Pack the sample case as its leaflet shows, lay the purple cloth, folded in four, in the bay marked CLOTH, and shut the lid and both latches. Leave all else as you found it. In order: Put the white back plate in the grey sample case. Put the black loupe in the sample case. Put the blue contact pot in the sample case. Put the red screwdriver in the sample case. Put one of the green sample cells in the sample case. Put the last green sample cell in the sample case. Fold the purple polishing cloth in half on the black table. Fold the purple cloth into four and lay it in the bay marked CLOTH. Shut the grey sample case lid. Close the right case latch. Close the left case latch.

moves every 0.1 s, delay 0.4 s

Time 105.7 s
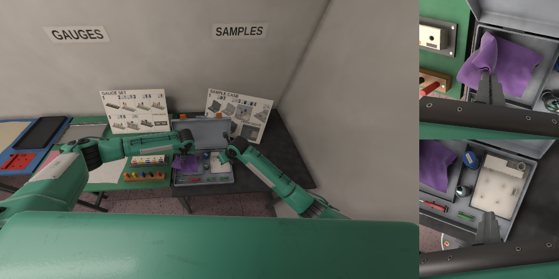C553 R520677344479596519583507555000e594643272 L461686356477597507597523508002e390606312

R530498488503492500500 L517515499500499511500
R518499492502495500500 L516514500500499510500
R507499496 L515513500499499509500
L511509500500500507518
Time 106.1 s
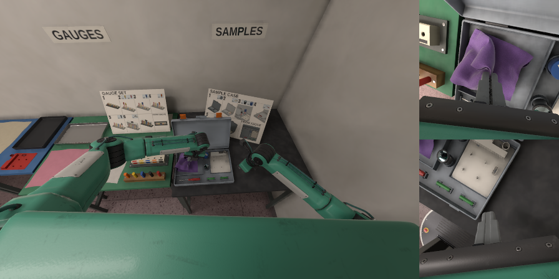C553 R541676337475594522571502571000e617635259 L469692356461592505592538508002e407610317

R499499499
hold
hold
hold
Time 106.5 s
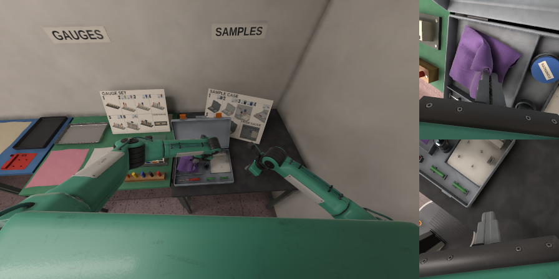C553 R548676334474594523566500575000e626629254 L476698356448585504585551509004e424614319

hold
hold
hold
hold
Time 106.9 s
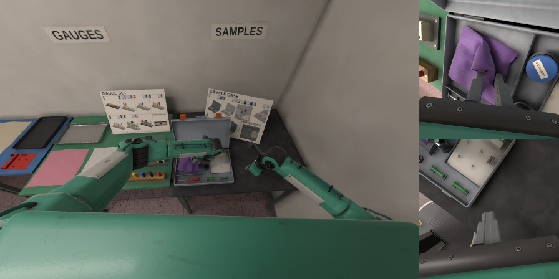C553 R548676334474594523566500575000e626629254 L476699356447585505585553509020e428614319

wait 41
L503499499500500498500
L510497500500500493500
L512492502500501487500
L508485506499501481500
L500483511498501478500
L492488516497501477500e459492496
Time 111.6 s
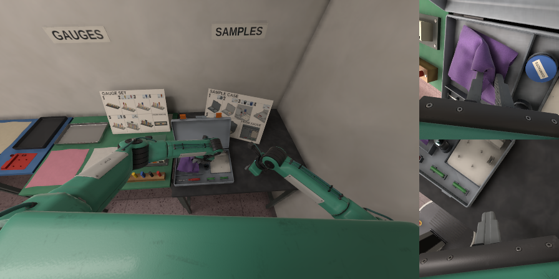C553 R548676334474594523566500575000e626629254 L477699356448585505585552509020e427614319

L489498517498501478500e464496493
L490510513498501483500
L494517507498501487500
L497519502499500491500
